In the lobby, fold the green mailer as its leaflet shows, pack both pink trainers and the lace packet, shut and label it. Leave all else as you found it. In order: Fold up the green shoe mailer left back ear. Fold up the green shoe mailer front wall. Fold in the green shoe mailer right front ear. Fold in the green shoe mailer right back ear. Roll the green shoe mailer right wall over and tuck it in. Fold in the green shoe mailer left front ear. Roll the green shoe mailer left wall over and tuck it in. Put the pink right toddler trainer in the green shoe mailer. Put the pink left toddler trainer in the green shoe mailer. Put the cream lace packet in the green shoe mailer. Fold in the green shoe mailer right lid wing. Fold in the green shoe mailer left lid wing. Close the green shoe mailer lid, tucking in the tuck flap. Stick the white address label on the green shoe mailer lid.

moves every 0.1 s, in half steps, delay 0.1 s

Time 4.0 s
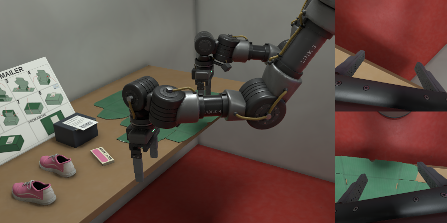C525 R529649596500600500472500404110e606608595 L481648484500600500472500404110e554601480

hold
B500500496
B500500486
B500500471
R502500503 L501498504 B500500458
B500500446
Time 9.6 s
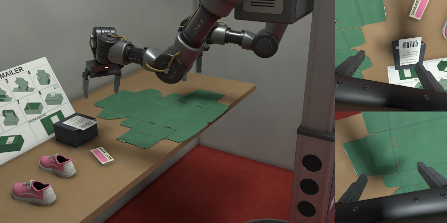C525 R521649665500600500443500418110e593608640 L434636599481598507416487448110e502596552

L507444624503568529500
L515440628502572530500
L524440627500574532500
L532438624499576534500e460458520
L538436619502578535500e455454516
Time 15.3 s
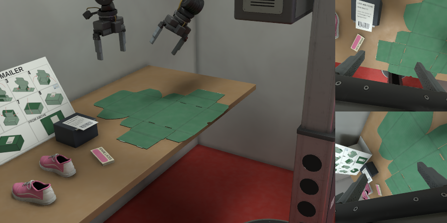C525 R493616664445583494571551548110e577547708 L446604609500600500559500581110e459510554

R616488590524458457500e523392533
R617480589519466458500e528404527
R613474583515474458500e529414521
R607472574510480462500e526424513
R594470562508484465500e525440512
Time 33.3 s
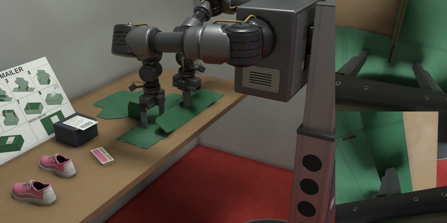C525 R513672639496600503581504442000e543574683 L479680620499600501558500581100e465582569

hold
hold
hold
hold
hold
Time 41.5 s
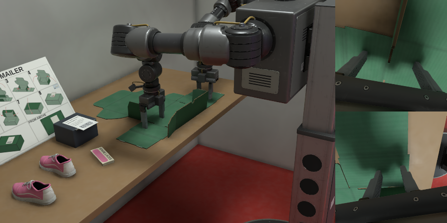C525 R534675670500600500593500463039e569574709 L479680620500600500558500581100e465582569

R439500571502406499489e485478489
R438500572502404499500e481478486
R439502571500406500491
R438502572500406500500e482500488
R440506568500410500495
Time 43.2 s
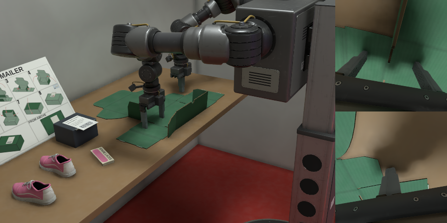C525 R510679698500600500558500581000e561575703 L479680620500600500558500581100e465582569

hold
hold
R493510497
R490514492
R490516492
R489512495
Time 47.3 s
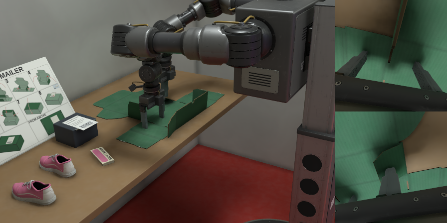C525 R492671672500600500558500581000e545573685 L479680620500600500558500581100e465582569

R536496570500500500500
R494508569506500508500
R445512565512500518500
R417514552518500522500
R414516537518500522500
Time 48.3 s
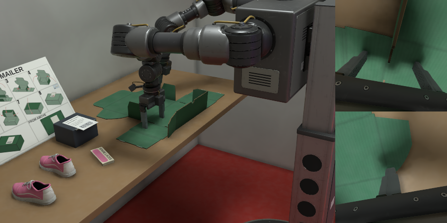C525 R482671689483598512558500581000e547574689 L479680620500600500558500581100e465582569

hold
R505504497 L501532497509500513500
R512504489 L500530500518500526500
R514504488 L500530500523500533500
R510504493 L500530500523500533500e501516502
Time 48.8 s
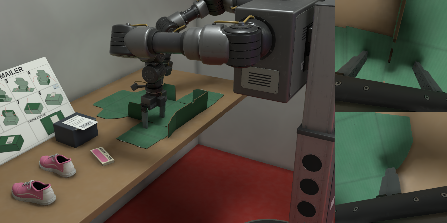C525 R484671688483598512558500581000e548574690 L479680620491599507558500581100e464582567

R507498495500500500500 L500528500523500533500
R508492494500498500500 L498528501520500530500
R515484490501498502500 L498528501512500518500
R518480488502500503500e513470513 L498530501505500507500
R522478482502500503500e512470511
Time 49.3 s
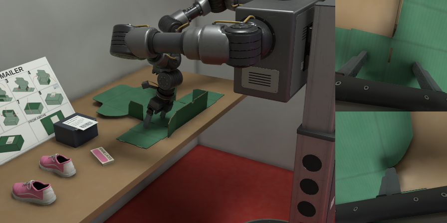C525 R487668686481597513558500582000e550571692 L479679620465590525558500581100e465583569

R525480480502500503500
R530484477505500507500
R535488476511500512500
R538492474513500515500
R540496470514500517500
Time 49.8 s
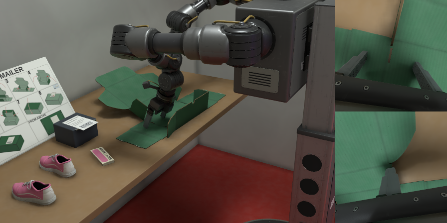C525 R493661681473594520558500581000e555564696 L480679620465590526560500580100e465583568

R539500468511500516500
R542508469511498516500
R540514470510498515500
R537518472511500512500
R527524476508500509500
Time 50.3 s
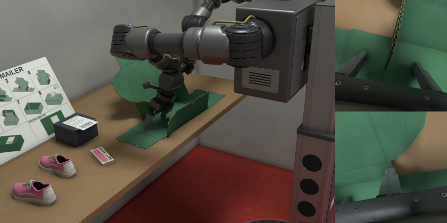C525 R502658674456585531558500582000e556563696 L480679620465590526560500580100e465583569

R518528483503500505500 L496528501498496497480
R509526492 L494518499
L493506497498496497460
R495522503 L492500496498498497467
L489494495499500498460
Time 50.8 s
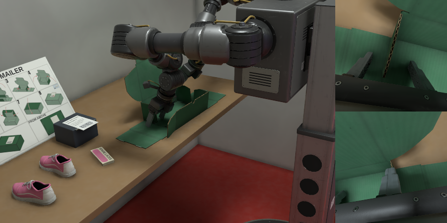C525 R507659670451580535558500581000e551564692 L480679620465590525559500581071e465583569

L493492497500500500472
L496494498500500500466
L496498501
L494500499
hold
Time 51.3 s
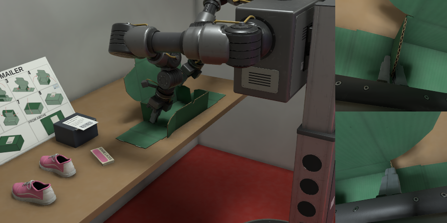C525 R507659670452580535558500581000e551564692 L479677619465590525559500581005e464581567

hold
hold
L497504502500500500495
hold
hold
hold
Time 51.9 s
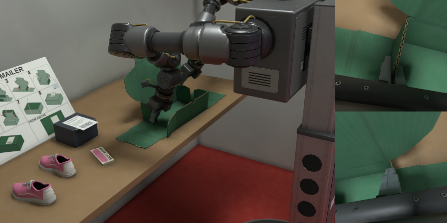C525 R507659670452580535558500581000e551564692 L479677619465590525559500581003e464581567

hold
hold
R494494499499500498500e499484496 L497508499
R494470499500500500500 L497512499
R498456504 L499518498
R513460515 L499524498
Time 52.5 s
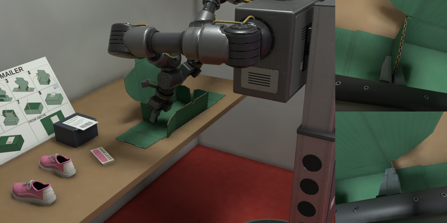C525 R507657670452580535558500581000e551561691 L478677619465590526559500581002e464581567

R547486543497500495500 L499528498
R578512568491500487500 L499532498
R594542581482500474500e623518605
R598560578472502463500e633528598 L499530498492498491500
R596568572469502458500e624534578
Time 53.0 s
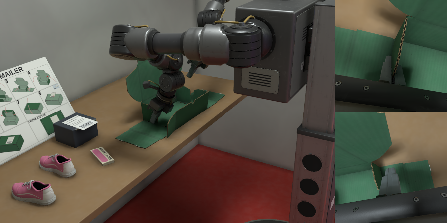C525 R521655681458586530558499581000e568558706 L479678619462588528559500581002e464583568

R593568567468502457500e612546561
R593572567467500455500e598556547
R586572562469500458500e569550530
R558572542478502471500e528540512
R522562519490502485500e498538501
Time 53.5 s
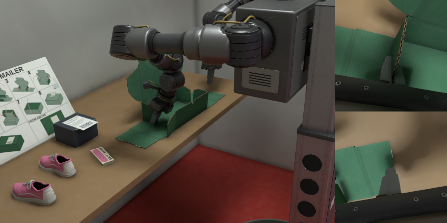C525 R545672698493600505559500581000e594570720 L479678619462588527559500581002e464583568

R502540503e492528498
Re493510497
hold
R497504502499500498500
hold
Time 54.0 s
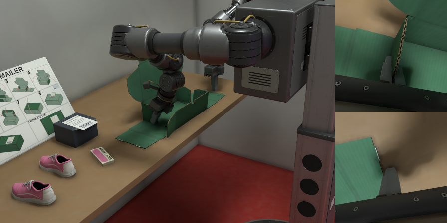C525 R549680700500600500560500580000e593575720 L479679619462589527559500581002e464583568

hold
hold
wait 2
R496500501
hold
hold
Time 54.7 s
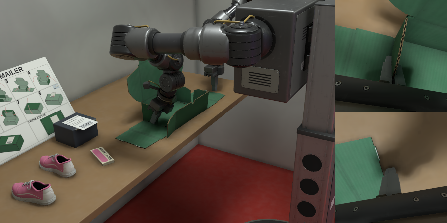C525 R549680700500600500560500580000e593574720 L479679619462589527559500581002e464583568

hold
R491510501
R486516497
R487514495
R488508494
R491508494
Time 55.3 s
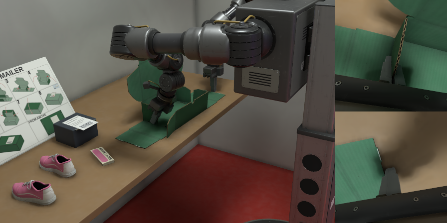C525 R548681699500600500560500580000e591575720 L479679619462589527559500581002e464583568

R490506492
R489504491
R488502494
R488494494
R488486494
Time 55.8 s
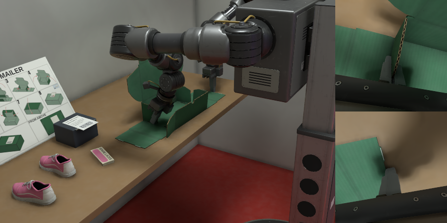C525 R547681698500600500560499580000e590575719 L479679619462589527558500581002e464583568

R487476492
R486470490
R484466487497498502500
R483464485495498503500
R479464480491500508500
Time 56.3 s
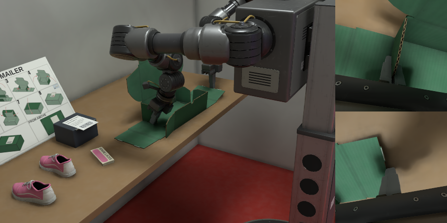C525 R546675697501600501560499580000e590572719 L478679619462588527558500581002e464583568

R474466477488500511500
R471470472482500512500
R467474467479498515500
R464484462476498519500
R462492458475500520500
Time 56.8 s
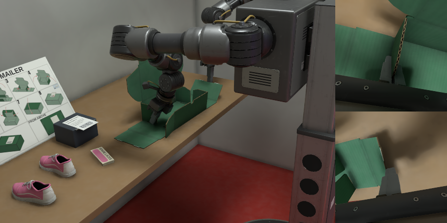C525 R542666692493599491559512580000e595568721 L478679619462589527558500582002e464583568

R463508460474500518500
R470516467474500518500
R481534479479500515500e523536509
R489548491485500513500
R493560497
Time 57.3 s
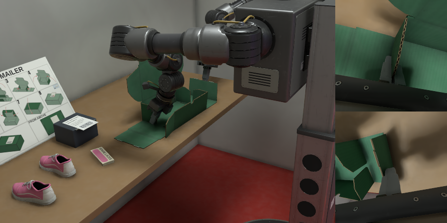C525 R535667683479593471556536575000e602575723 L478679619462589527558500581002e464583568

R497560499
R497548499
R496528498
R494514499
R493502497
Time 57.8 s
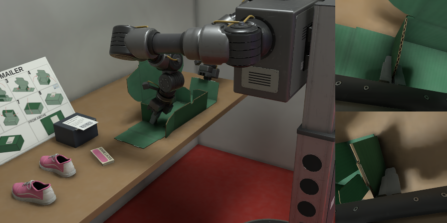C525 R535679682476591468554540574000e602583722 L478679619462589527558500581002e464583568

R492490496
R492480496
R491472494500500500500
R489466491501502502510
R487462487505504507509
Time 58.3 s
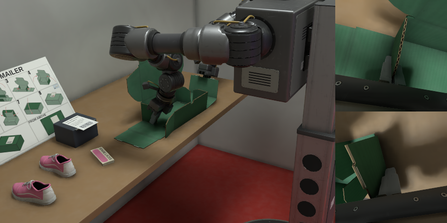C525 R535675681475591468554540574000e602581722 L478679619462589527558500581002e464583568

R483458485507506510526
R479460480506506515500e509480506
R479466480507508517535
R479472480507508517500
R477476477504508517539
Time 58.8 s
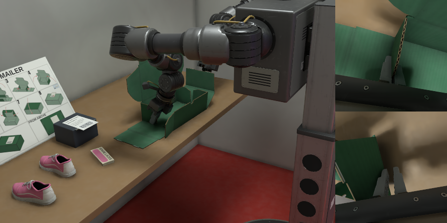C525 R532665678466590474554541573019e604576723 L478679619462589527558500582002e464583568

R474478472504508517500
R470480467505506514512
R466484461501504509500
R464490459498502504500
R476496473497500502500
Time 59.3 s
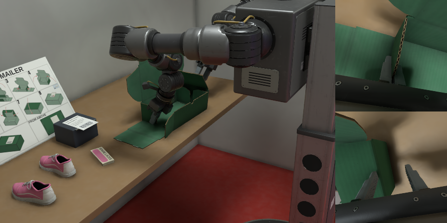C525 R526660670453586480553545572060e601576722 L478679619462589527558500581002e464583568

hold
R497502499
hold
hold
R482506478502502499494
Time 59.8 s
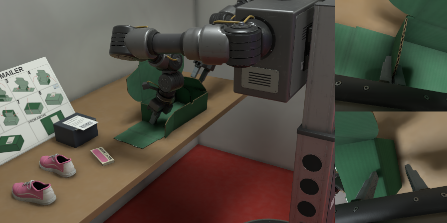C525 R523659666452585479552547571060e598577722 L478679619462589527558500581002e464583568

R469508458503506498486
R467508455505504494500
R469510466507502493488e422484471
R478516479510500490500
R488518489515500487500
